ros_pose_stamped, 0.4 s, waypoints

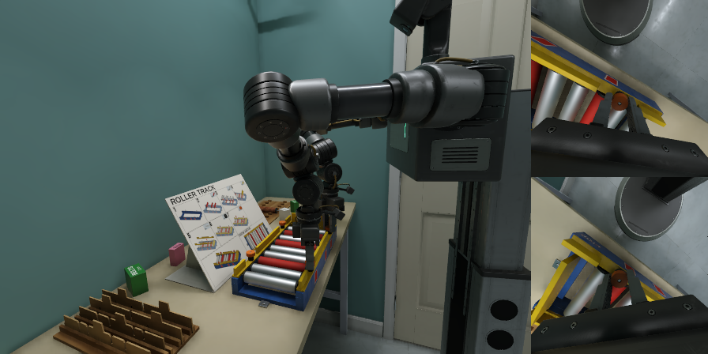R 334 -100 80, 0 0 -100, -64 77 0, 27. L 385 171 80, 0 0 -100, -13 99 0, 26. Base. Camera 327 861 452, 24 -95 -18, -97 -23 -5
right_pose: {position: {x: 0.3339, y: -0.1005, z: 0.0799}, orientation: {x: -0.342, y: 0.940, z: 0.001, w: 0.001}}
right_gripper: {position: 0.0267}
left_pose: {position: {x: 0.3850, y: 0.1706, z: 0.0802}, orientation: {x: -0.063, y: 0.998, z: 0.000, w: 0.000}}
left_gripper: {position: 0.0262}
base: {forward: 0.0000, left: 0.0000, turn_left: 0.000}

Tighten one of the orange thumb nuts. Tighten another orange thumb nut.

right_pose: {position: {x: 0.3343, y: -0.1002, z: 0.0805}, orientation: {x: -0.343, y: 0.939, z: 0.001, w: 0.001}}
right_gripper: {position: 0.0417}
left_pose: {position: {x: 0.3848, y: 0.1698, z: 0.0802}, orientation: {x: -0.064, y: 0.998, z: 0.000, w: 0.000}}
left_gripper: {position: 0.0412}
base: {forward: 0.0002, left: 0.0000, turn_left: 0.001}
